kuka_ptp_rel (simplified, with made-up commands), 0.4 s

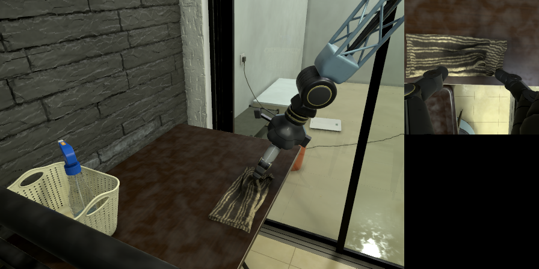R joints 23 53 14 97 -45 8 116, 855 -171 836, 43 -4 -90, -1 -100 4, 86, tips 0 -55 176, 30 125 157, 0 54 178, -30 125 157. Torso joints 546. Camera 632 565 1299, 46 -78 -43, -87 -49 -5

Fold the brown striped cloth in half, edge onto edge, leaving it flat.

PTP_REL {A1 1.76, A2 9.05, A3 11.25, A4 -18.92, A5 6.25, A6 26.63, A7 -11.32}
GRIP(121.3)
SET_thumb({thumb_x 0.0, thumb_y -14.7, thumb_z -0.2})
SET_middle({middle_x 0.0, middle_y 13.6, middle_z 0.2})
